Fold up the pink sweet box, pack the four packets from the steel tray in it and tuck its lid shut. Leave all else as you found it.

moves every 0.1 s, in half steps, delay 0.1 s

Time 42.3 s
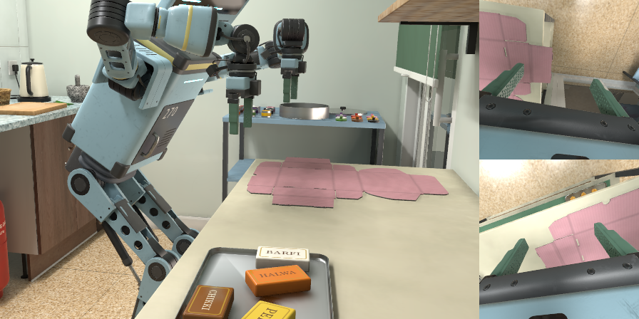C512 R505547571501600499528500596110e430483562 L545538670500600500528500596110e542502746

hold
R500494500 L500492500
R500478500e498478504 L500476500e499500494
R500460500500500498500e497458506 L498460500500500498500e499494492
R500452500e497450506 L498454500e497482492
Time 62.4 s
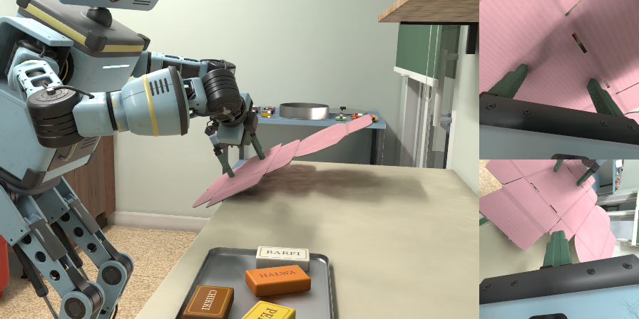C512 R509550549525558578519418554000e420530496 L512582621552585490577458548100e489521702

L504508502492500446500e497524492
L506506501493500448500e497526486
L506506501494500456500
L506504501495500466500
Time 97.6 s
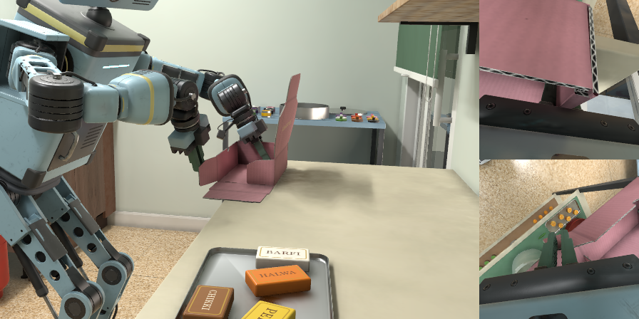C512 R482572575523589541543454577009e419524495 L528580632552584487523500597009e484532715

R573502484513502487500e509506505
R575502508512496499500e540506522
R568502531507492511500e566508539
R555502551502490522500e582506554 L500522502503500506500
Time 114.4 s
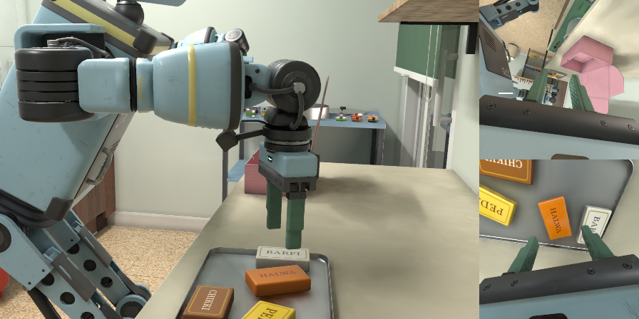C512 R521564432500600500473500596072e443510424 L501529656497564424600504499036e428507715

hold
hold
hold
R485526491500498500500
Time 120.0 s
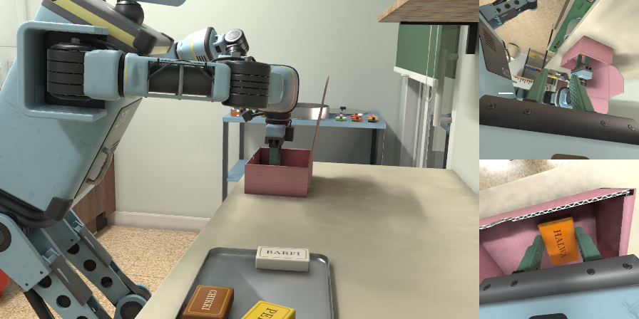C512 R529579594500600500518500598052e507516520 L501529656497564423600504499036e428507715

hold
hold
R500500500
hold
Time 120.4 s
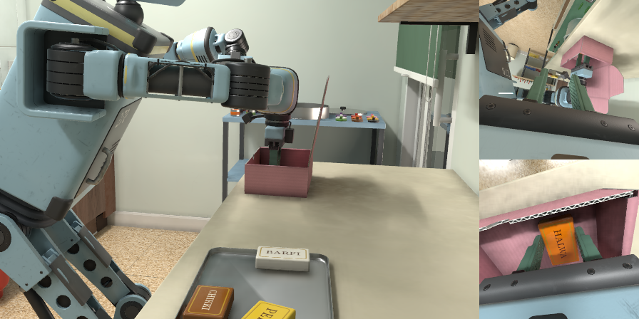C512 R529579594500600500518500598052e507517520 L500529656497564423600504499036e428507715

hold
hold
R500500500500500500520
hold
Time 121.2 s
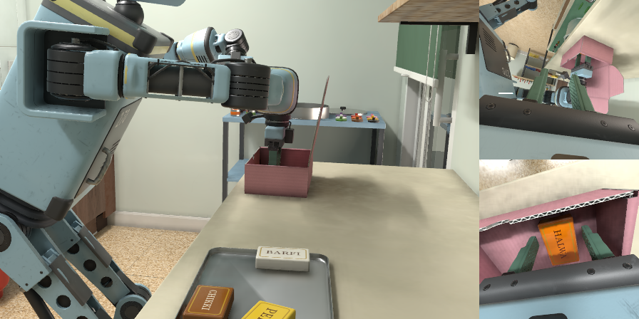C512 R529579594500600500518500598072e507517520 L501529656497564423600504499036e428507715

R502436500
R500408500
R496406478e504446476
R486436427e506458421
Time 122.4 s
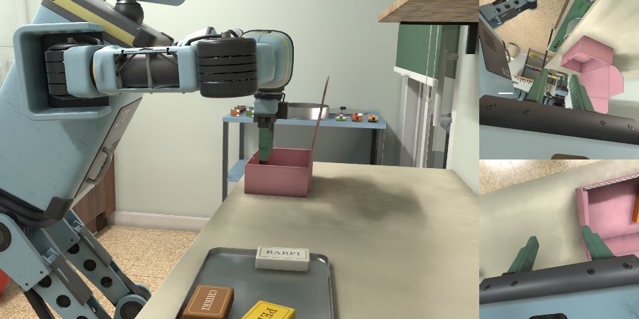C512 R520557538500600501517499599072e499505467 L501529656497564423600504499036e428507715

R502506359
R506508359500496500500e412506409
R508510360e409506419
R508510360498496500500e410508431
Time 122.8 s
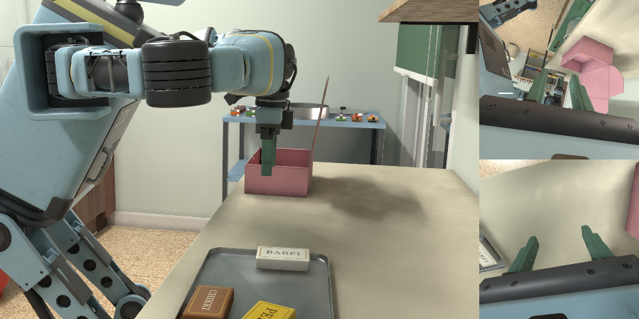C512 R520558507500600501514499599072e481507444 L501529656497564423600504499036e428507715

R506512361498496500500e414506445
R506514363
R508514360500496500500
R506518361
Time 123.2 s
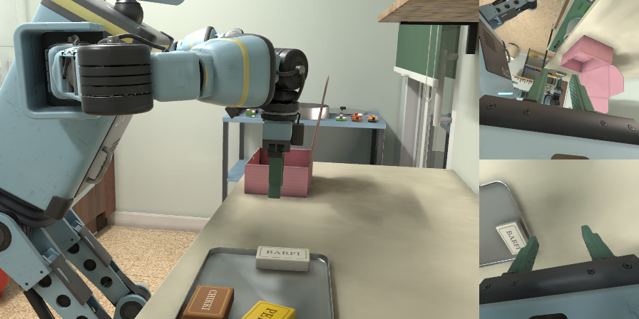C512 R522561477500600501512499599072e462508431 L501529656497564423600504499036e428506715

R505514371498496498500
R505512393
R504510425
R502504464
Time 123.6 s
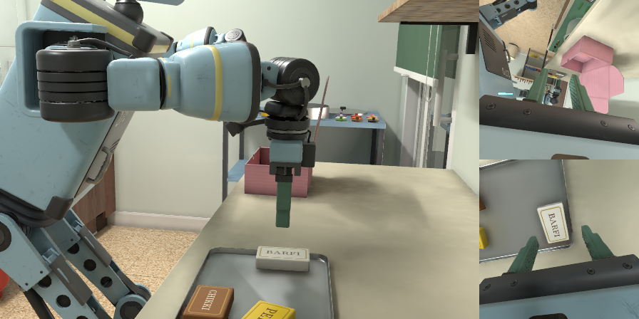C512 R523564451500600500509500600072e450510426 L500529656497564423600504499036e428506715

hold
hold
hold
R499528508500502500500
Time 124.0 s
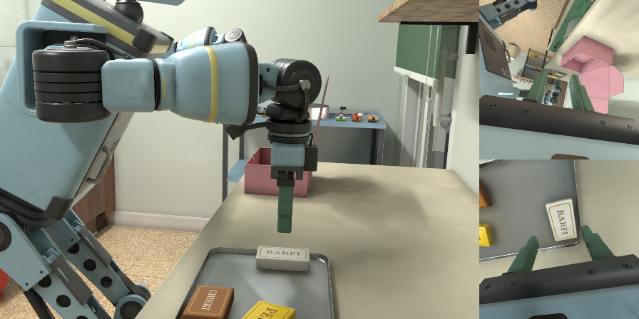C512 R523564448500600500509500600072e449510426 L501529656497564423600504499036e428506715

R498556516500504500500
R497558512500504500500
R498548504
R500538500
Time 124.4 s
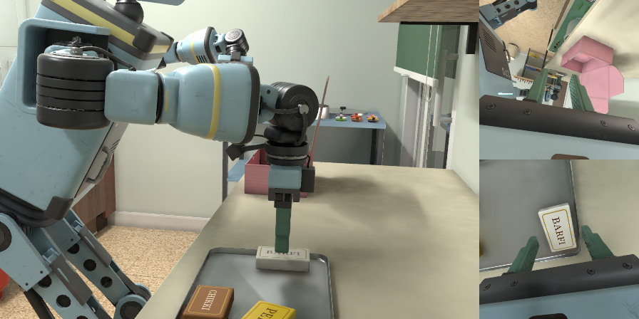C512 R523574450500600500511500599072e449512426 L501529656497564423600504499036e428506715

R500528500
R500514500
R500504500
hold
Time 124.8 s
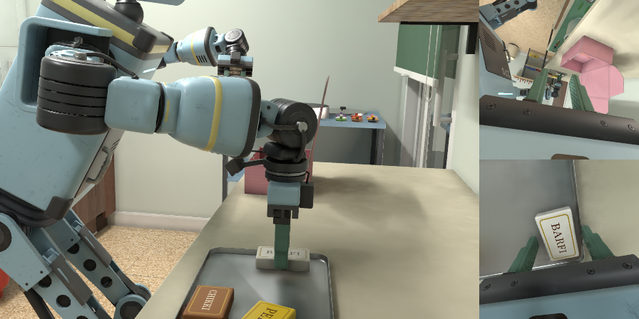C512 R523579450500600500511500599072e450513426 L501529656497564423600504499036e428506715

R500500500
R500500500500500500477
hold
hold
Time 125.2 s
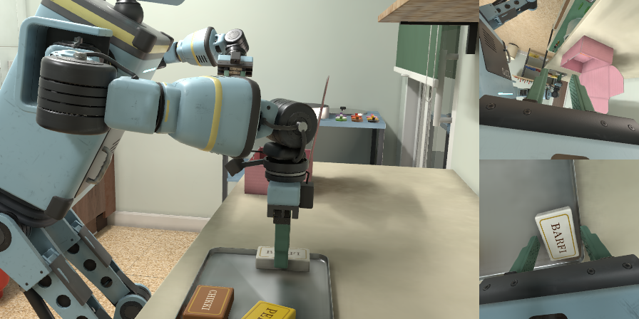C512 R523579450500600500511500599061e450513426 L501529656497564423600504499036e428506715

hold
R500496500
R500478500
R500458504e500482498
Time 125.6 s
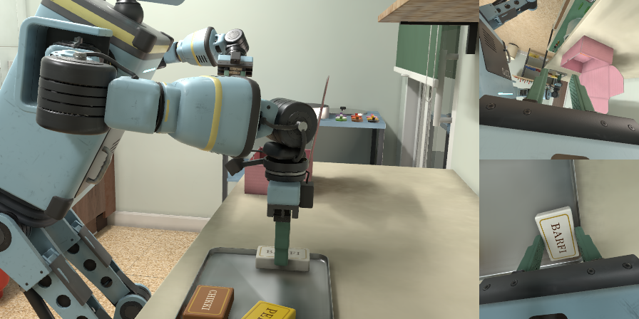C512 R523579450500600500511500599052e449513426 L501529656497564423600504499036e428506715

R501446530e506482501
R498444561
R497458593500502502500
R498470617
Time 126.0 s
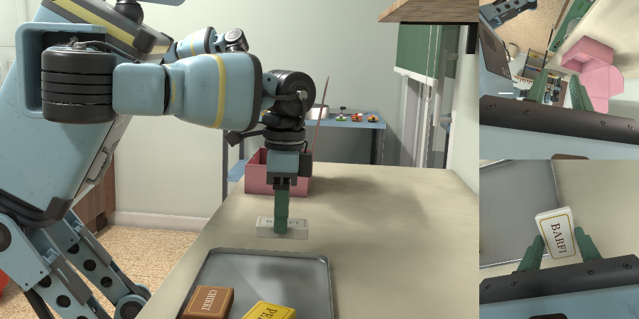C512 R522567459500600500512500599052e451510426 L500529656497564423600504499036e428507715

R497474629500502502500
R495476631e572490533
R495478629500502500500e577484542
R495478629500504500500e577486546
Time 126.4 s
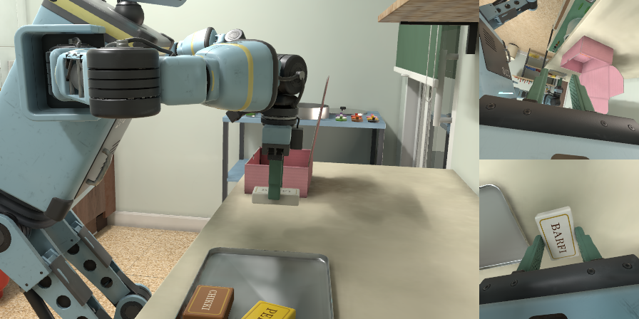C512 R521562487500600499513501599052e464509432 L501529656497564424600504499036e428507715

R495480629e583486560
R493486629502502502500
R493486631502502500500
R495492629500504500500
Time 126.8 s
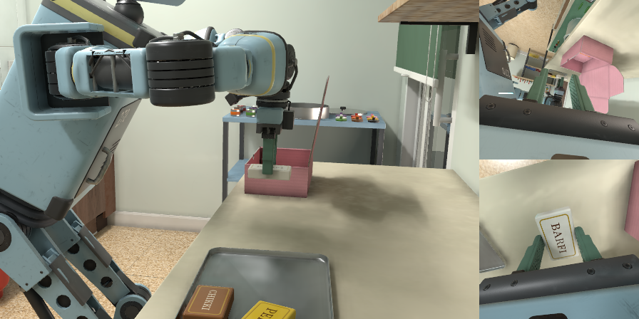C512 R520558516500600500515500599052e482506445 L501529656497564424600504499036e428507715

R511494628e574492597
R527498626502502502500e567492606
R531500627e560496616
R527500628e548494618
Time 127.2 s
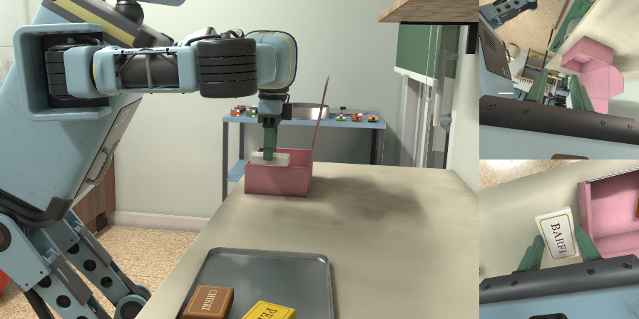C512 R523557544499600500518500598052e499505467 L501529656497564424600504499036e428507715

R525500628
R525500628
R525502628
R525502624
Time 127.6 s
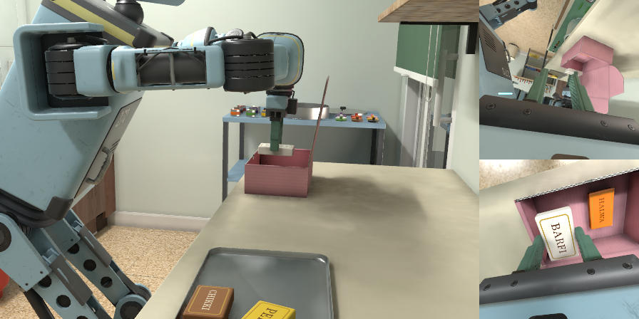C512 R528557573499600500518500598052e508505494 L501529656497564424600504499036e428507715

R521512602
R516518575500502498500e492502579
R510514539
hold
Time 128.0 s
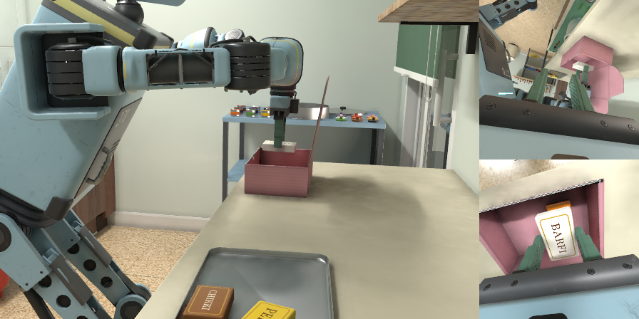C512 R532560593500600499518501598052e508506519 L501529656497564423600504499036e428507715

R504500498502500500500
hold
R502504500
R506524497
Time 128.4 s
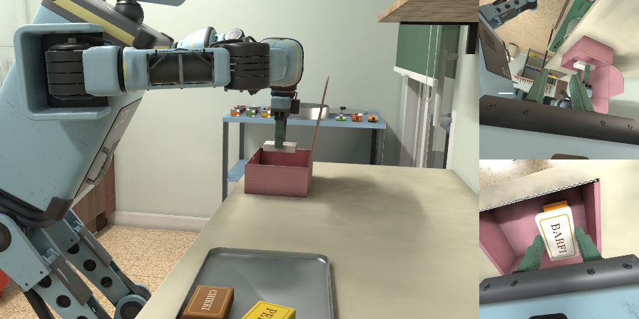C512 R532560594500600500518500598052e507506520 L501529656497564423600504499036e428507715

R510546495
R508556495
R504554500
R500542500
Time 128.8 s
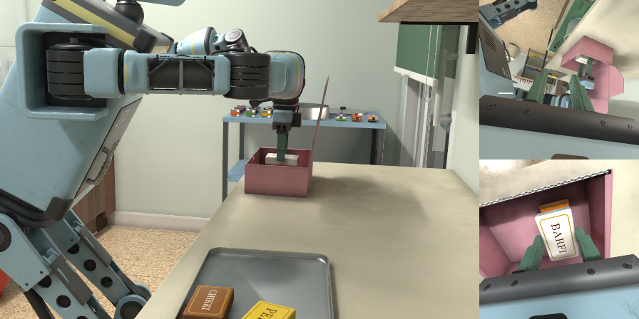C512 R534570593500600500518500598052e507511520 L501529656497564423600504499036e428507715

R500526500
R500510500
hold
hold
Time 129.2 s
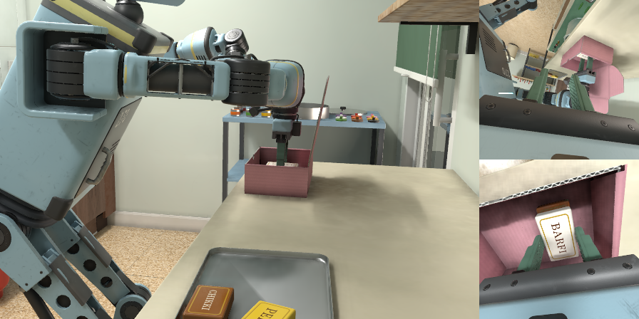C512 R534574593500600500518500598052e507515520 L500529656497564423600504499036e428507715

R500500500
hold
hold
hold
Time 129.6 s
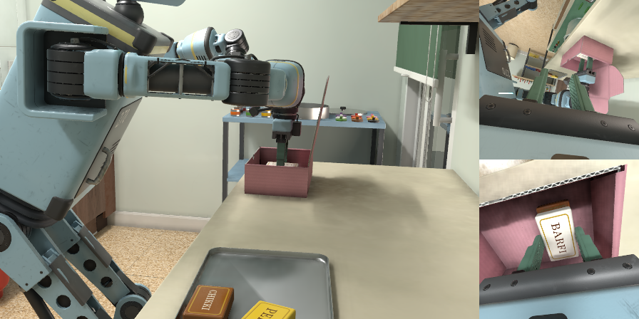C512 R534574593500600500518500598052e507515520 L501529656497564423600504499036e428507715

R500500500500500500520
hold
hold
hold
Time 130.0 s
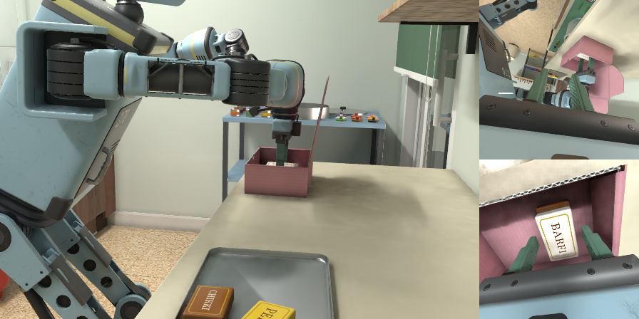C512 R534574593500600500518500598072e507515520 L501529656497564423600504499036e428507715

R500490500
R500468500
R499442494
R496422480
